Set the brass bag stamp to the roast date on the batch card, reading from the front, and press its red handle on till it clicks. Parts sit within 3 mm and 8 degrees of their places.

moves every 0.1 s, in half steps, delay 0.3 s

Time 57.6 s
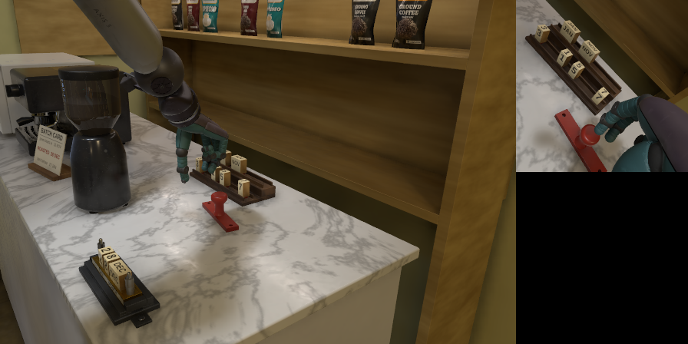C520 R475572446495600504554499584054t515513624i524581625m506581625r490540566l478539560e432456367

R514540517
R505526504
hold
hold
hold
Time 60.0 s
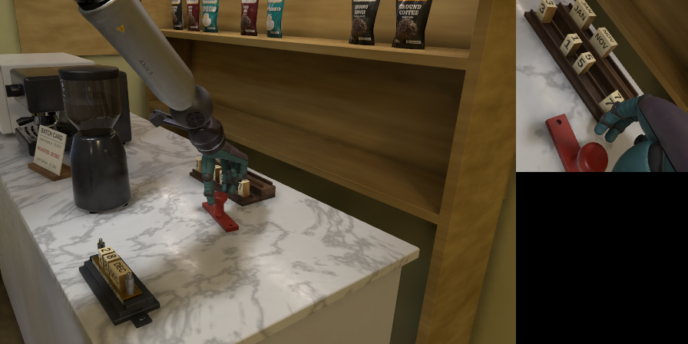C520 R484590457500600500546500589054t515513624i524581625m506581625r490540566l478539560e439473381

Rt500505500i500495500m500495500
hold
Ri500495500m500495500
Rt500504500i500495500m500495500
Rt500504500i500495500m500495500
Rt500504500i500495500m500495500
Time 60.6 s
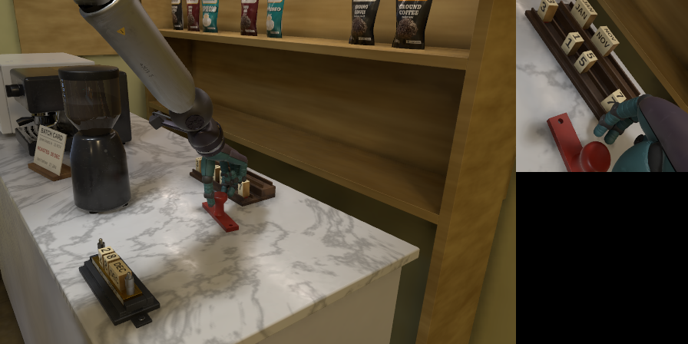C520 R484591457500600500546500589047t515516624i524578625m506577625r490540566l478539560e439474381

Rt500504500i500495500m500495500
Rt500504500i500495500m500495500
Rt500504500i500495500m500495500
Rt500500499i500499500m500495500
Rt500507499i500497499m500497499l500500499
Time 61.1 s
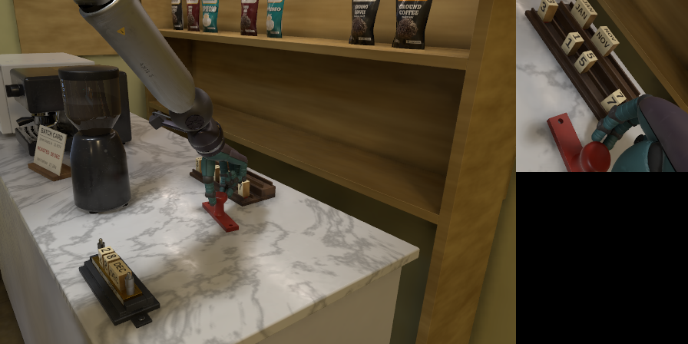C520 R484591457500600500546500589034t515521624i524570626m506570625r490540566l478539560e439474381

Rt501518496i499492498m500494497r500500497l501500497
Rt502523494i499490497m500492496
Rt502520494r500500497l501501497
Rt502520494i498489497m499490496r500500497l501501497
hold
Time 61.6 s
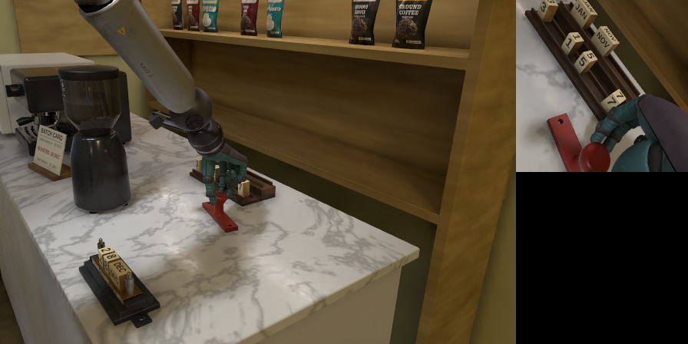C520 R484591457500600500546500589028t515524624i524567625m506566625r490540564l479539558e439474381

R501492498t502520495r500500497l500500498
R501482498
R501458498t502521494i499488497r500501497l500500498
R499430496
R495402490t502522493m500490496r500501498l500501498
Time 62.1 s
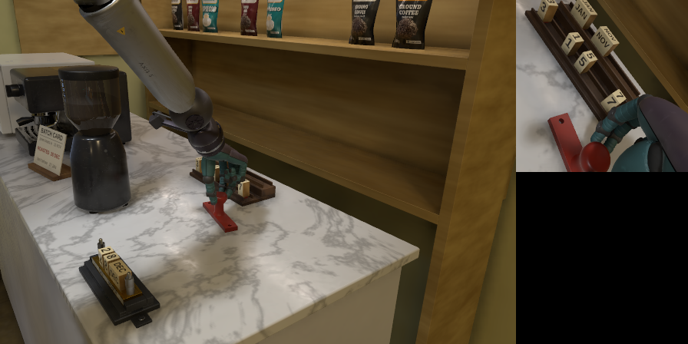C520 R484590457500600500546500589027t515525624i524567625m506566625r490540560l479540554e439474381

R490384480500498500500t502523493i498488496r500501498
R479392455500496500500i497487496m500489496
R462422423500494500500t502524493r500501499l500501499
R448454393500492500500t502527492i498486496m500488496r499502499
R438476377500492500500t503528490i498485495m500487495
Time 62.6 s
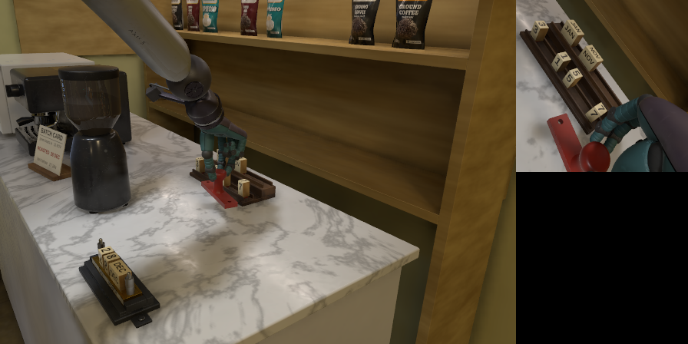C520 R483575456500600500546500589026t515525624i524567625m506566625r490541557l478541552e432465379

R436482372500490500500
R434486372499490502500
R434486372499488502500t502528491
R434488372499490502500
R434488372500490500500
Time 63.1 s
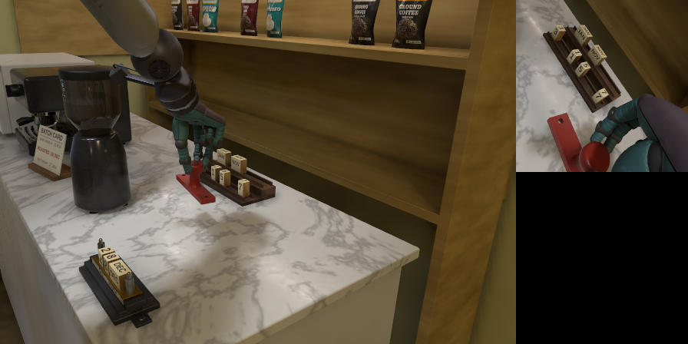C520 R472566435500600501541499591026t515525624i524567625m506566625r490543556l478542551e430451360

R434488372500490500500
R435490374500490500500
R438494379499490502500
R447508397497492501500
R460528422
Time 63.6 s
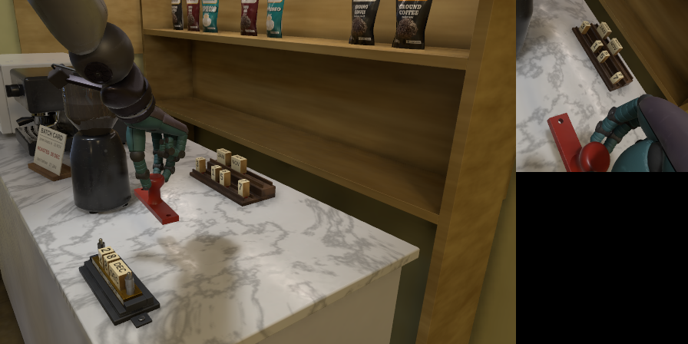C520 R459564410500600501535499594026t515525624i524567625m506565625r490543556l478542551e432444334

R473540452500496500500e554536442
R487544475e572546460
R495534488e560540475
R499520496e535524490
hold
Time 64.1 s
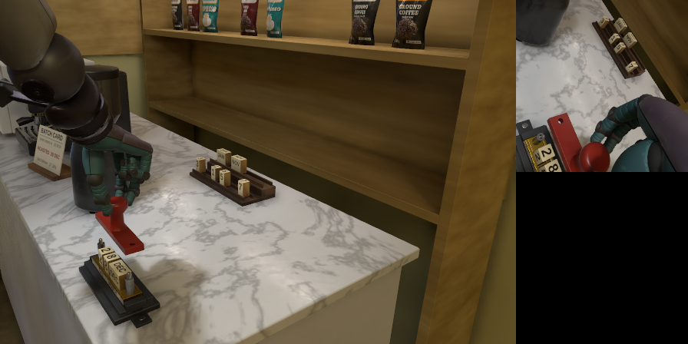C520 R450568393500600500530500595026t515525624i524567625m506565625r490543556l478542551e434444314

hold
hold
R499500497
hold
hold
